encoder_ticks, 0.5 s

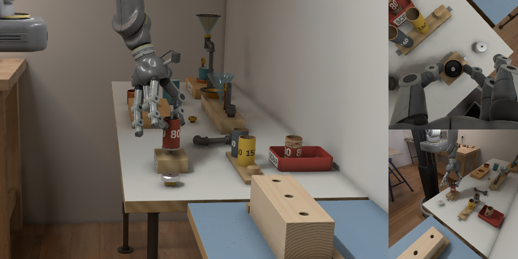R joints 13 38 -12 136 28 -24 105, 463 -260 950, 31 -40 -87, -79 -61 0, 43, tips 0 -34 176, 30 98 175, 0 32 178, -30 98 175. Torso joints 905. Camera 56 -1859 1330, 28 93 -24, 96 -28 3
2200,2479,1910,3594,2365,1775,3243,43,0,-34,176,30,98,175,0,32,178,-30,98,175,905

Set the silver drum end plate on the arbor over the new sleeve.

2200,2479,1910,3594,2365,1776,3243,62,0,-43,176,30,113,166,0,42,178,-30,113,166,905
